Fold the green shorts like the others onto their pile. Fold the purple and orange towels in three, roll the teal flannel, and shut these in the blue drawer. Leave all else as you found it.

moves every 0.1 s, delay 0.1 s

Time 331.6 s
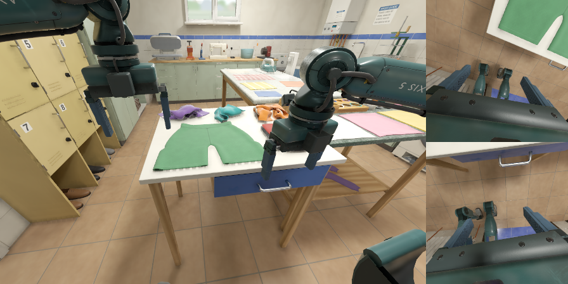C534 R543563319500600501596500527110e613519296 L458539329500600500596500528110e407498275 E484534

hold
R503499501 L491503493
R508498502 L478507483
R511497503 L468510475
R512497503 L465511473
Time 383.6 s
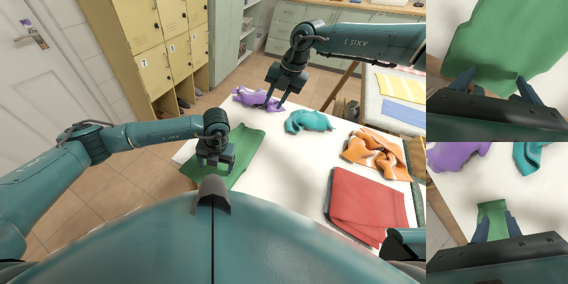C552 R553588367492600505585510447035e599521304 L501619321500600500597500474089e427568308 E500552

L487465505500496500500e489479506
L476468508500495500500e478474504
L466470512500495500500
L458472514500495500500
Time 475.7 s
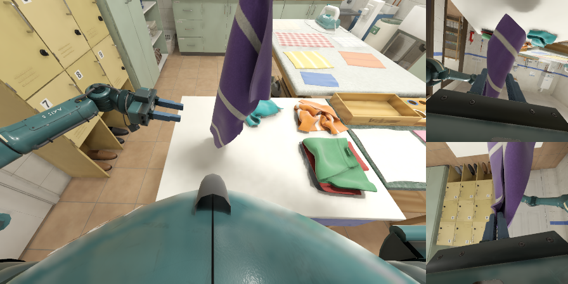C552 R518504347422561515496520402004e605515298 L476576343597522497504500600040e382560282 E500552

R500500499500502499500
R500500499500504497500
R500500499500506495500
R499500499499508493500
R499501498499510492500
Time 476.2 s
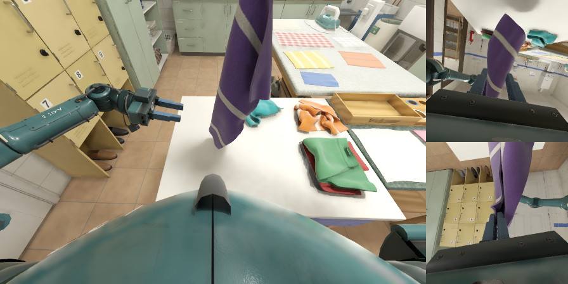C552 R518504347425564519493521402004e604513297 L476576343597522497504500600040e382560282 E500552

R499500498499511491500
R499500498499511491500
R499501498499511491500
R500501497499511491500
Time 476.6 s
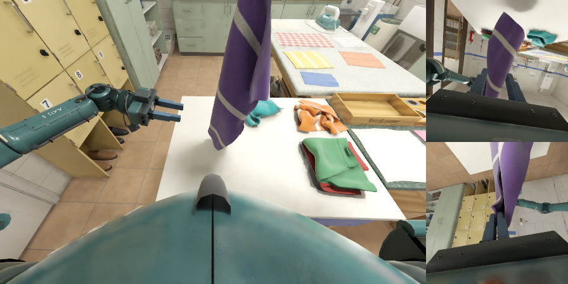C552 R518504346437572528481521404004e603507296 L476576343597522497504500600040e382560282 E500552

R500500497499511491500
R500500497500511491500
R500500498500512491500
R500500498499512490500
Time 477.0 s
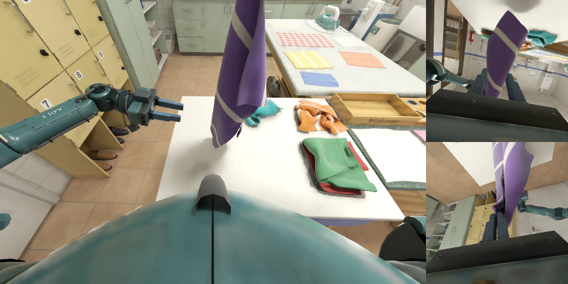C552 R518505345452580536469523408004e599500296 L476576343597522497504500600040e382560282 E500552

R500500497499511491500
R500500497499511491500e487482496
R501500497500511491500
R501499497500511491500
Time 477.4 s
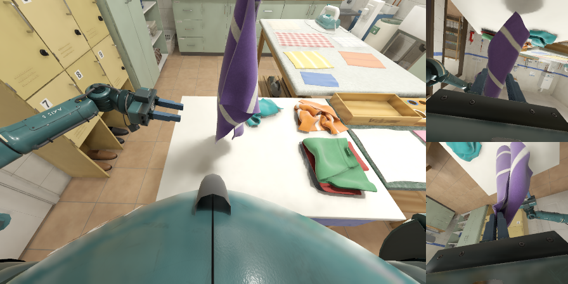C552 R518505344469586541458527413004e594493295 L476576343597522497504500600040e382560282 E500552

R500500496499511491500
R500500496499510491500
R500499497500509492500
R500499498500507494500
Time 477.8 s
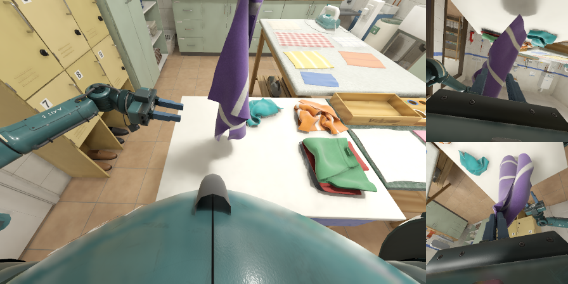C552 R518505343487589544449532420004e587487294 L476576343597522497504500600040e382560282 E500552

R500499498500505496500
R501500499500503498500
hold
hold
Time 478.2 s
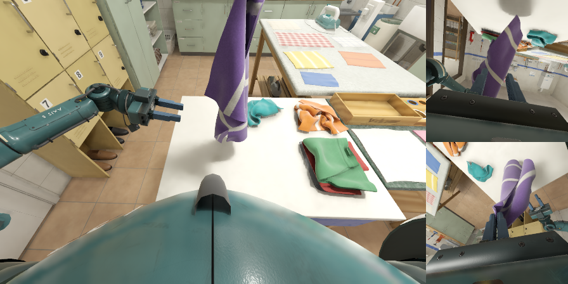C552 R518504342496590544445535424004e584485293 L476576343597522497504500600040e382560282 E500552

hold
hold
hold
hold
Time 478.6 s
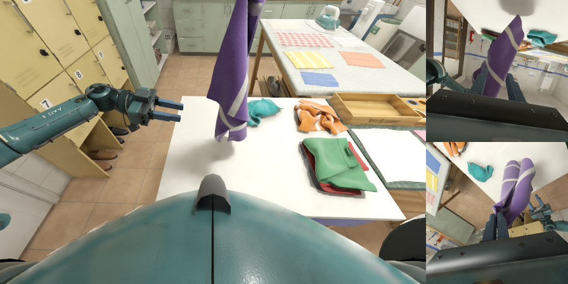C552 R518504342496590544445535424004e584485293 L476576343597522497504500600040e382560282 E500552

hold
hold
hold
hold
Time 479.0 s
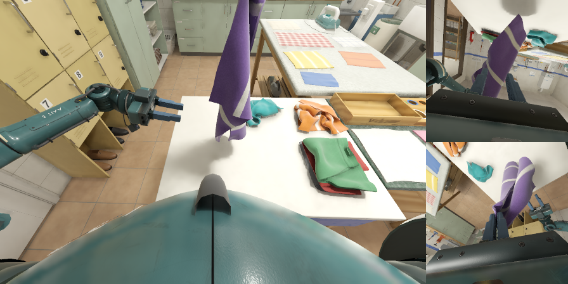C552 R518504342496590544445535424004e584485293 L476576343597522497504500600040e382560282 E500552

L501496499
L503492498500500499500
L505487496
L506484495500500498500
